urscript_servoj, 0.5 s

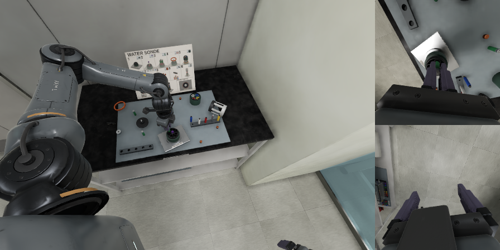R joints 4 1 7 96 1 -100 -8, 455 -300 837, 0 0 -100, 0 -100 0, 94. L joints 80 80 -107 110 -65 -11 65, 347 449 915, 0 0 -100, 80 60 0, 12. Torso joints 506. Base. Head 55 59. Camera 199 55 1623, 29 42 -86, 82 -58 0
servoj([0.0759, 0.0113, 0.1263, 1.6712, 0.0124, -1.7480, -0.1391]) # right
rq_move(0) # right
servoj([1.3957, 1.4000, -1.8715, 1.9255, -1.1329, -0.1861, 1.1284]) # left
rq_move(223) # left
set_torso([0.506])
set_base([0.000, 0.000, 0.0000])
set_head([0.9541, 1.0366])

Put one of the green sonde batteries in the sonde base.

servoj([1.3325, 1.3685, -1.8926, 1.8755, -1.0406, -0.2024, 1.0982]) # left
rq_move(255) # left
set_base([0.000, 0.000, -0.0004])
